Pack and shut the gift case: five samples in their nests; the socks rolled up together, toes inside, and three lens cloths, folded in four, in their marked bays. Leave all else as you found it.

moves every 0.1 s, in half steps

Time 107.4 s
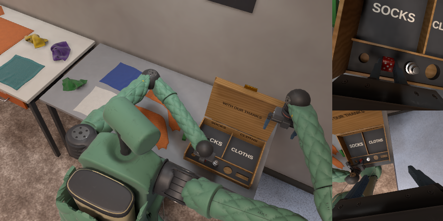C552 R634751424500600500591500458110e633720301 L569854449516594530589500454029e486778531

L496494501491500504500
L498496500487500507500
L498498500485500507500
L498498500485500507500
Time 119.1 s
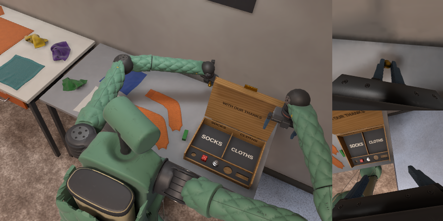C552 R634750424500600500591500458110e633720300 L585830580527589537580500440019e447768548

L402480479
L404482469
L409484455
L415484444
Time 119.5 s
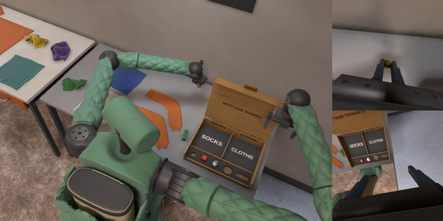C552 R634750424500600500591500458110e633720300 L566827573527589537580500440019e427765551

L427486433498496500500
L433488424498494500500
L442490416500494500500
L447492411500494500500
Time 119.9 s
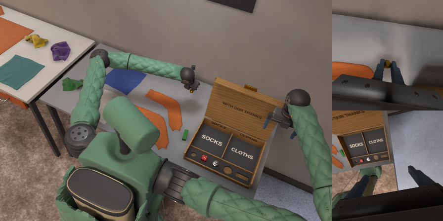C552 R634750424500600500591500458110e633721300 L554824557526589538582500443019e415763552

L454492407500494500500
L458492405498494500500
L462492404498494500500
L460494406500494500500
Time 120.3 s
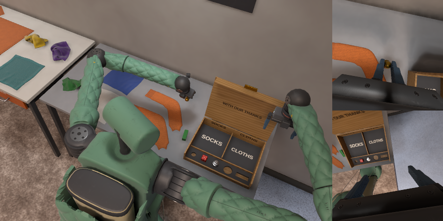C552 R634750424500600500591500458110e633720300 L545823538525589539585500447019e411762552

L462494406500494502500
L462492404500494502500
L468492404498494500500
L472494402498494500500
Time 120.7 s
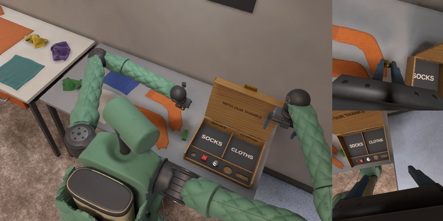C552 R634750424500600500591500458110e633720300 L538822519523589540587500451019e412761552

L478494402500494500500
L486494401500494500500
L496496401e571500496
L504498399500498500500e582498493
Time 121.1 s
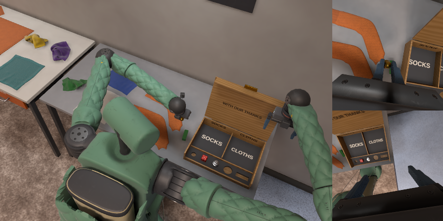C552 R634750424500600500591500458110e633720300 L536822500521589540589500454019e423761552

L512500401
L521500402
L530502408
L536504409
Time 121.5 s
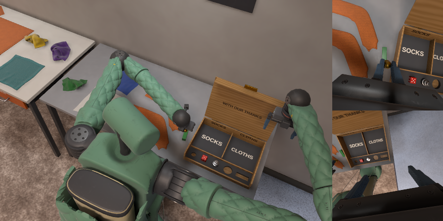C552 R634750424500600500591500458110e633720300 L542822478521589541589500454019e443761549

L543512410
L541522414
L538538425
L532556438
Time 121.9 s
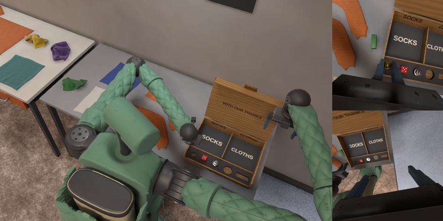C552 R634751424500600500591500458110e633720301 L551829461521589541589500454019e465765542

L524570460
L514574481
L507558493
L504538497
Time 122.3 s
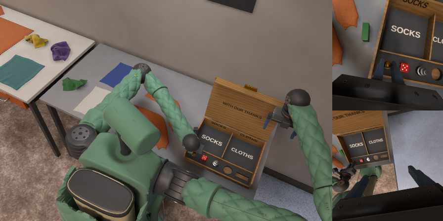C552 R634750424500600500591500458110e633720301 L554843458521589541589500454019e473774538

L502516498
hold
L498498498
hold
hold
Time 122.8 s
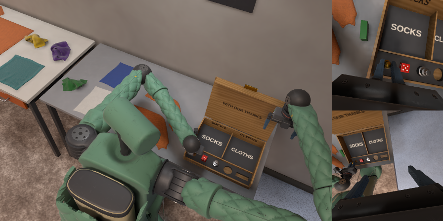C552 R634750424500600500591500458110e633720300 L555845457521589541589500454019e474776538

hold
L498500498
L497506496
L497512496e502518498
L497518496
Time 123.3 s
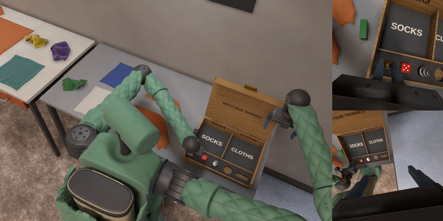C552 R634750424500600500591500458110e633720300 L555847457521589541589500454019e474777538

L498520498
L498520498
L498514498
L498508498
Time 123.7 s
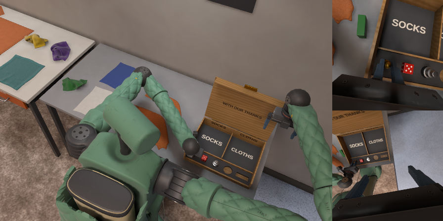C552 R634750424500600500591500458110e633720300 L555851457521589541589500454019e474780537

hold
hold
hold
L498498498500500500511
hold
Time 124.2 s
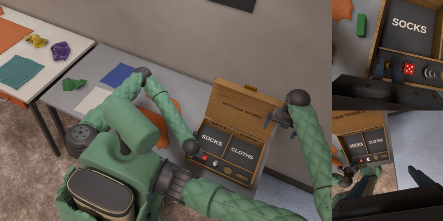C552 R634750424500600500591500458110e633720300 L555852457521589541589500454022e474781537

hold
hold
hold
hold
L496482501
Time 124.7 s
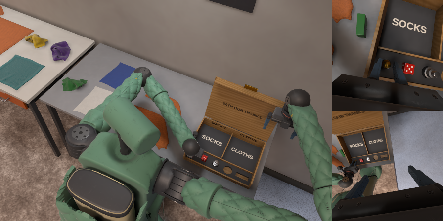C552 R634750424500600500591500458110e633720300 L555852457521589541589500454030e474781537

L496464501
L498440498
L498422500
L494414511496498501500
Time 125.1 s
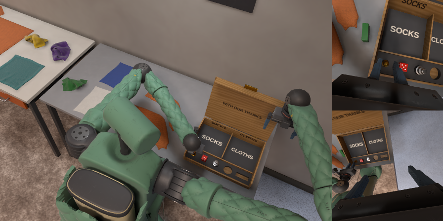C552 R634750424500600500591500458110e633720300 L554839457521589540589500454030e473774538

L487424527493496504505e461470520
L481448549483492508500e436494527
L476476562475490509509e417518532
L473494575469488510500
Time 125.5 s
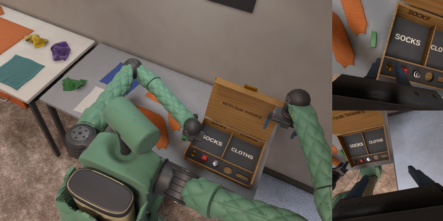C552 R634750424500600500591500458110e633720301 L551830468514595529591499459039e460771544

L470502580470486512503
L473504577472486512500
L476506570472486512503
L476514562473488510500
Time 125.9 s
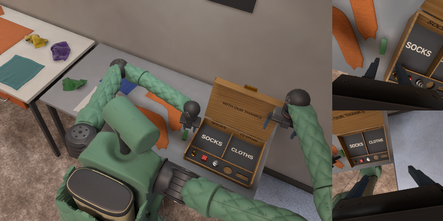C552 R634750424500600500591500458110e633720300 L546832484503600508595499469045e441777549

L478524553477490509500
L485546538487494505500
L492562522
L495558507
